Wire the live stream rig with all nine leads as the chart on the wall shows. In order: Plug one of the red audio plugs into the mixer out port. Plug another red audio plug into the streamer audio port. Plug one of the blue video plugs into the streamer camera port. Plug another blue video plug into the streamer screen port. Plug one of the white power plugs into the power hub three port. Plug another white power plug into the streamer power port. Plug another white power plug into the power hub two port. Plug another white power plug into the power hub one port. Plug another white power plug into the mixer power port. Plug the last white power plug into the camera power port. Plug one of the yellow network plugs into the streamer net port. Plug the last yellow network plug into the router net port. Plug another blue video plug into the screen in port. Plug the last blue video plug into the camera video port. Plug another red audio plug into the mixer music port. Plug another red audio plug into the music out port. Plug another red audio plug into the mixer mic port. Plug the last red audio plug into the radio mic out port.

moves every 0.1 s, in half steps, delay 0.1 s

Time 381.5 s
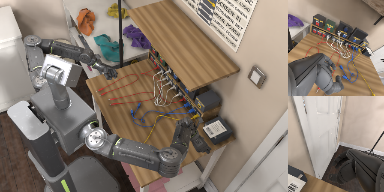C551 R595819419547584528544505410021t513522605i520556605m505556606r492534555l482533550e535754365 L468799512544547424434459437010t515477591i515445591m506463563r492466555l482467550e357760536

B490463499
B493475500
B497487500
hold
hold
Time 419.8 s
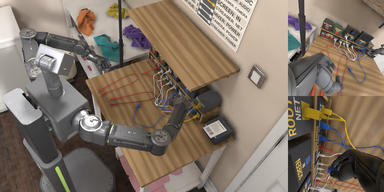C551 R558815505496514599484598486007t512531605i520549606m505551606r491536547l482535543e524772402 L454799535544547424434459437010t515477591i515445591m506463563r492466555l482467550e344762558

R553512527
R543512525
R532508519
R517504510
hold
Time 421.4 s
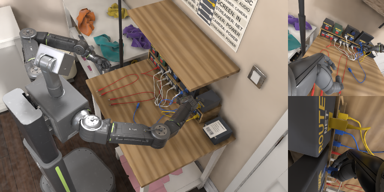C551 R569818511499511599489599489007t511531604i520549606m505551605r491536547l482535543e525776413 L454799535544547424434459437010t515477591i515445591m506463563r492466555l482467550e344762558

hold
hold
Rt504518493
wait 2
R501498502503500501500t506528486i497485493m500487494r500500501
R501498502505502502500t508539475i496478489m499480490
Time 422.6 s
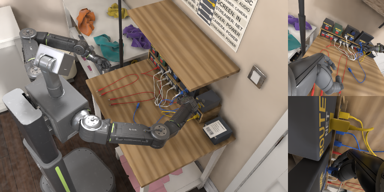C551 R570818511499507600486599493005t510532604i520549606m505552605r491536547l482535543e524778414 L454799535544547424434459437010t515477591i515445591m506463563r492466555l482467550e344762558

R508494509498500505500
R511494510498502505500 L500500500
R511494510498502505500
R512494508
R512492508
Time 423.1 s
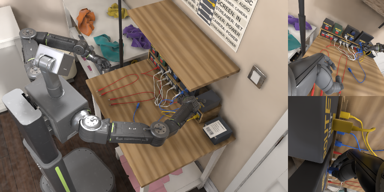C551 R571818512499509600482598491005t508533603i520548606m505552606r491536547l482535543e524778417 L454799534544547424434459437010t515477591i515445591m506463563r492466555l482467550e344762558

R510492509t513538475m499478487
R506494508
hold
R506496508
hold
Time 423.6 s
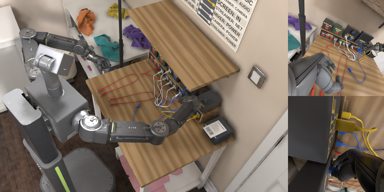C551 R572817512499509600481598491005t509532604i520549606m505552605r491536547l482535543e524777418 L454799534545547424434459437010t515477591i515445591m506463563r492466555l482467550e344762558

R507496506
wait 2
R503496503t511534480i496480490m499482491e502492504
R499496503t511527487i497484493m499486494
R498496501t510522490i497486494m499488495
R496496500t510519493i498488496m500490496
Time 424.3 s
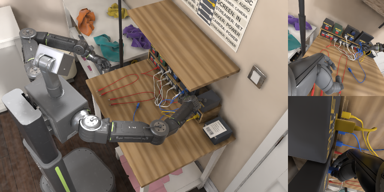C551 R571817512499509600482598491006t510532604i519549606m504552606r491536547l482535543e524777417 L454799535544547424434459437010t515477591i515445591m506463563r492466555l482467550e344762558

R495496498t509517494i499489496m500491497
R493496499t509516494i499490496m500492497
Rt507515495
Rt507514495i498491497m500493497
Rt506513496
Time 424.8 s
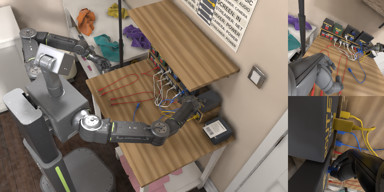C551 R571817512499508600482598492007t513531605i521549606m505552606r491536547l482535543e524776416 L454799535544547424434459437010t515477591i515445591m506463563r492466555l482467550e344762558

Ri498492497
Rt505512496
Rm499494498
Rt503509497i498494498m499495498
Rt501503499i500498499m500498499
Rt500499500i500501500m500501500
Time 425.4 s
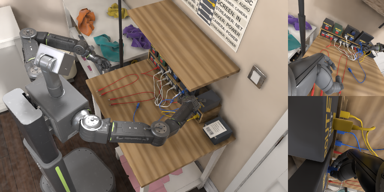C551 R571817512499508600482598492010t512529605i521551606m506553606r491536547l482535543e524776416 L454799535544547424434459437010t515477591i515445591m506463563r492466555l482467550e344762558

Ri500501500
Rt501498500i500502500m500502500
Rt501497500i500502500m500502500
Rt500494500i500505500m500505500r500499501l500500501
Rt500496500i499503500m500503500r500500503
Rm500500499r500499504l501498504
Rm500497499r500497504l501497504
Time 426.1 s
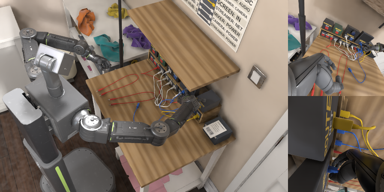C551 R571817512499508600482598492020t513524605i520555606m506557606r491536549l482535544e524776416 L454799535544547424434459437010t515477591i515445591m506463563r492466555l482467550e344762558

R498498496r500498505l501498504
R499498492i500499499l500500503
R497496484
R490492467r500500502l500500501
R481488452l500500501
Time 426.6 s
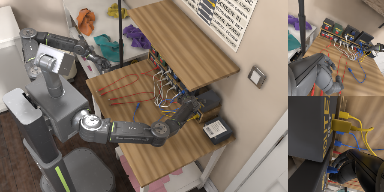C551 R570817510499508600482598492018t513524605i520554605m506555605r491534555l482533549e524776413 L454799535544547424434459437010t515477591i515445591m506463563r492466555l482467550e344762558

R464482437
R445480428
R428482429
R419486435
R428490449
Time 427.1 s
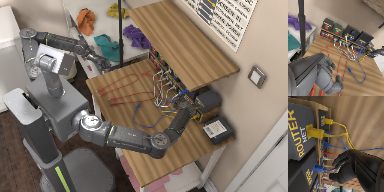C551 R561814498500508600482598492018t513524605i520554605m506554605r491534556l482533550e523773395 L454799535544547424434459437010t515477591i515445591m506463563r492466555l482467550e344762558

R443494464
R463496479
hold
hold
hold
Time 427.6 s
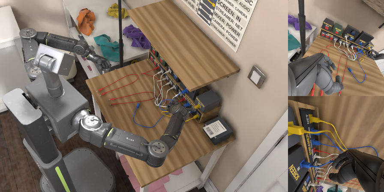C551 R553813493500508600482598492018t513524605i520554605m506554605r491534556l482533550e521771388 L454799535544547424434459437010t515477591i515445591m506463563r492466555l482467550e344762558

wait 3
R492500501500492496500t500498499i500503500m500503500
R485502505500484489500
R470506511501470478500e505498511
R458508518501458467500t500499500e505502515
R447510523501446458500e507502521
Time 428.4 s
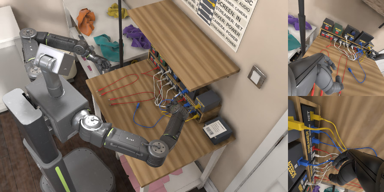C551 R551814494490509599490599490023t513522604i520557605m506557605r491534556l482533550e521771389 L454799535544547424434459437010t515477591i515445591m506463563r492466555l482467550e344763558

R438510527501440452500
R433512527500436450500
R432510529500434450500
R433512527502432449500
R433512527502432449500
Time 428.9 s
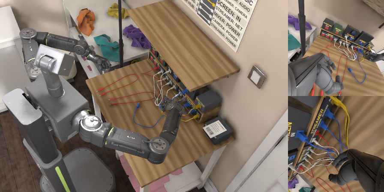C551 R538817499455517588525597494023t513522604i520557605m506557605r491534556l482533550e523772394 L454799535544547424434459437010t515477591i515445591m506463563r492466555l482467550e344763558

R436514519503432451500
R440514513503430453500
R443514509504430455500
R444516507506430454500
R443516505507430456500
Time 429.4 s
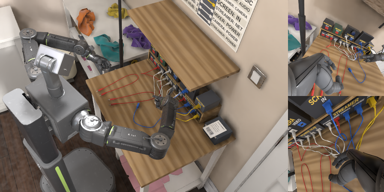C551 R525820502428535560553583515023t513522604i520557605m506557605r491534556l482533550e524774400 L454799535544547424434459437010t515477591i515445591m506463563r492466555l482467550e344763558

R443516505507430456500e504498529
R444516502505428456500
R446516502505428456500
R452516499505428456500
R457516497506428458500
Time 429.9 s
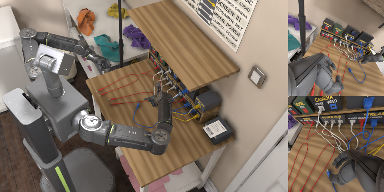C551 R514824502421556525561564546023t513522604i520557605m506557605r491534556l482533550e525774405 L454799535544547424434459437010t515477591i515445591m506463563r492466555l482467550e344762558

R463516494507426460500
R466516491506424463500
R467516490506424463500
R469516489506424463500e502492530
R469516489506426463500e501494528
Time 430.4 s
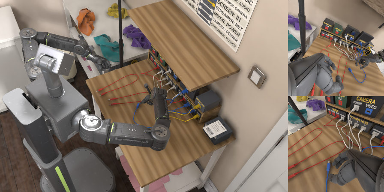C551 R507828500435576491544547576023t513522604i520557605m506557605r491534556l482533550e525774411 L454799535544547424434459437010t515477591i515445591m506463563r492466555l482467550e344762558

R469516489506426463500e501492528
R474514490504424463500
R478512490505422465500
R484510489503422466500
R488510492501422467500
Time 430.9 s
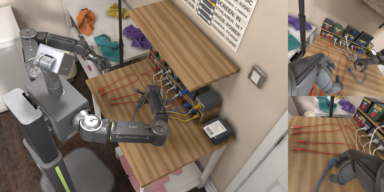C551 R503832497467589468511537592023t513522604i520557605m506557605r491534556l482533550e525773416 L454799535544547424434459437010t515477591i515445591m506463563r492466555l482467550e344762558

R492508491501422467500
R492508492502422469500
R493508490502422469500
R493510490500422470500e499488527
R494508492498422470500
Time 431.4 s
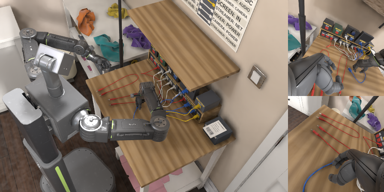C551 R503834495507592462470538587023t513522604i520557605m506557605r491534556l482533550e525772421 L454799535544547424434459437010t515477591i515445591m506463563r492466555l482467550e344762558

R496504495498422470500
R498502496496420471500
R499500498494420472500e496478532
R503498501493420473500e496462537
R503498501493422473500
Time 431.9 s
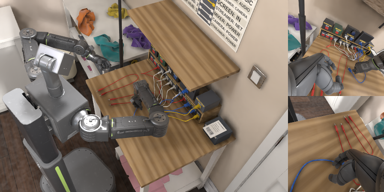C551 R504835495542587474438549561023t513522604i520557605m506557605r491534556l482533550e524768426 L454799535544547424434459437010t515477591i515445591m506463563r492466555l482467550e344762558

R504498500493422473500
R504498500491422474500e494460531 Le503502501
R504498500490422472500
R503496503488420472500
R502494506486420473500e491472530
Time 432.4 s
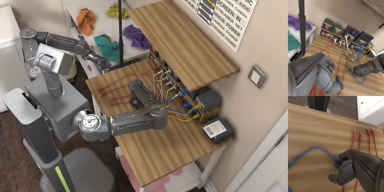C551 R506834497566575499426564520023t513522604i520557605m506557605r491534556l482533550e523762432 L454799535544547423434459437010t515477591i515445591m506463563r492466555l482467550e344762558

R501492508483422475500
R500492509483422475500e484454539
R500490509480422474500e483452540
R500490509480422474500e482456538
R501490508480422474500
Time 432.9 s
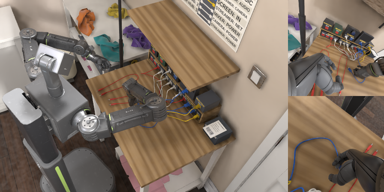C551 R506833499571565528440576475023t513522604i520557605m506557605r491534556l482533550e521754439 L454799535544547424434459437010t515477591i515445591m506463563r492466555l482467550e344763558

R501490508478422475500
R501492508478422475500
R500490509474424474500
R497492508471424473500
R494490507471426473500
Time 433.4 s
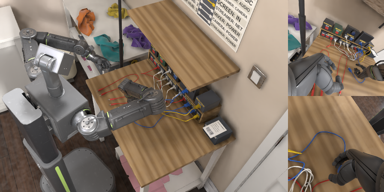C551 R506831502559560554477577440023t513522604i520557605m506557605r491534556l482533550e518749443 L454799535544547424434459437010t515477591i515445591m506463563r492466555l482467550e344763558

R494490507469426474500
R494490507469428474500e478470529
R494490507468428472500
R493492505467428473500
R493490505466428471500
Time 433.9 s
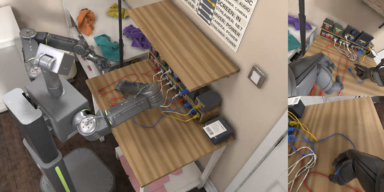C551 R504830505540563566524562426023t513522604i520557605m506557605r491534556l482533550e514743448 L454799535544547423434459437010t515477591i515445591m506463563r492466555l482467550e344763558

R494492502463430470500
R496490500461432471500
R495492498459432470500
R497492497458434468500
R497492497456434469500
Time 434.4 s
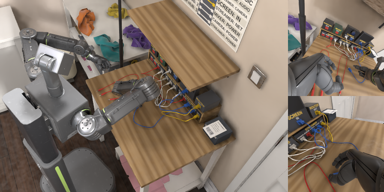C551 R503829505522574563568535435023t513522604i520557605m506557605r491534556l482533550e509737453 L454799535544547423434459437010t515477591i515445591m506463563r492466555l482467550e344763558

R497494497458436468500
R497502497461440471500
R497514497467450475500
R497532497475464483500
R497546497484478489500
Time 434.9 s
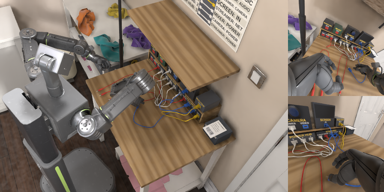C551 R502829505515586549593505463023t513522604i520557605m506557605r491534556l482533550e503734459 L454799535544547424434459437010t515477591i515445591m506463563r492466555l482467550e344763558

R498548496
R499540498
hold
hold
hold
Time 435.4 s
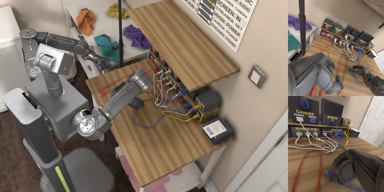C551 R501837505515588546595500470023t513522604i520557605m506557605r491534556l482533550e502739463 L454799535544547424434459437010t515477591i515445591m506463563r492466555l482467550e344763558

hold
hold
R500508496
R500516496
R500526496
R501528497502500499500
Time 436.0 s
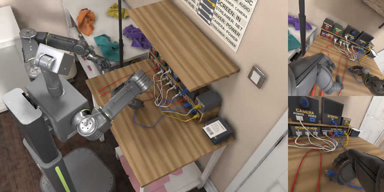C551 R501839505515588546595500470023t513522604i520557605m506557605r491534556l482533550e502741463 L454799535544547424434459437010t515477591i515445591m506463563r492466555l482467550e344763558

R501526497
R501522497
hold
hold
hold
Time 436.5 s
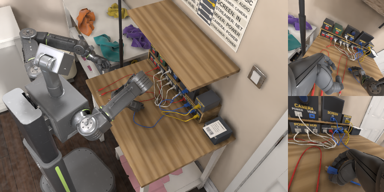C551 R502843505515587546595500470023t513522604i520557605m506557605r491534556l482533550e502745465 L454799535544547424434459437010t515477591i515445591m506463563r492466555l482467550e344763558

hold
Rt500502500i500498500m500498500
Rt500505500i500496500m500495500
hold
Rt500504500i500496500m500495500
Rt500503500i500496500m500495500
Rt500503500i500496500m500495500
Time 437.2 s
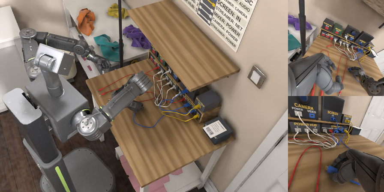C551 R502843505515587546595500470013t513527604i520552605m506552605r491534556l482533550e502745465 L454799535544547424434459437010t515477591i515445591m506463563r492466555l482467550e344763558

Rt500504500i500496500m500495500
Rt500499500i500495500m499500500
Rt500502499i500499499m499499499
Rt500508498i499498499m499496499r500500499l501500499
Rt501514496i499497499m500494498r500500497l501500498
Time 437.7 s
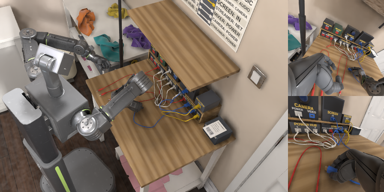C551 R502843505515587546595500470010t513527605i520549605m505549605r491534556l482533550e502745465 L454799535544547423434459437010t515477591i515445591m506463563r492466555l482467550e344763558

Rt501514495i499495498m500493497
Rt501513496i499493498l501500498
Rt501511497r500500498l500500498
Rt500509497i499495498m499495498r500500498
Rr500500498l500500498
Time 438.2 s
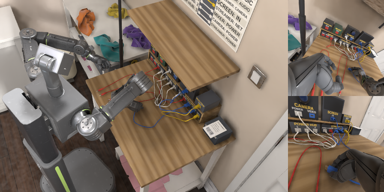C551 R502843505515587546595500470008t513529604i520549605m506549605r492534552l482533547e502745465 L454799535544547423434459437010t515477591i515445591m506463563r492466555l482467550e344763558

Rr500500498
Rt501510497i499496499r500500498l500501498
Rt501511497i499495499m500494498r500501498
Rt501513496i499494498r500501498l500501498
R498496496t501514495m500493497
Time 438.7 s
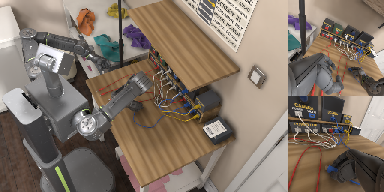C551 R502843505515587546595500470008t513528604i520549605m505549605r492534549l482534544e502745465 L454799535544547424434459437010t515477591i515445591m506463563r492466555l482467550e344763558

R499490498r500501499l500501499
R499476498t501509497i499496499m500495498r500501499
R501460497
R499440498503500501500r500501499
R498426501504504505500
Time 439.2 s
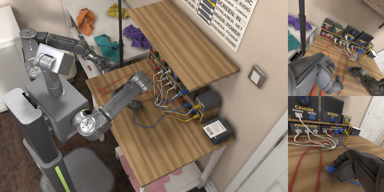C551 R502840505515587546595500470008t513528604i519549605m506549605r492535547l482535543e502740463 L454799535544547423434459437010t515477591i515445591m506463563r492466555l482467550e344763558

R492428506510510509500
R487444510516516513500t500511497i499495498
R481468517524522516500t500512496i499494497m499494497
R478488520528528520500t500509497i500495498m499495498
R475500524532530523500i500496499
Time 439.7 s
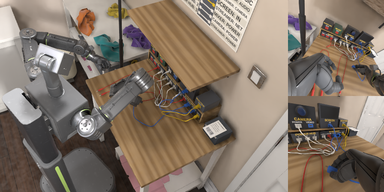C551 R499829507513584553592509462008t512528604i519549605m505549605r492536547l482535543e504734458 L454799535544547423434459437010t515477591i515445591m506463563r492466555l482467550e344763558

R475504524532532523500t501510497
R475506524532532523500
R474506525535532524500
R474506525535532524500
R474508525535532524500
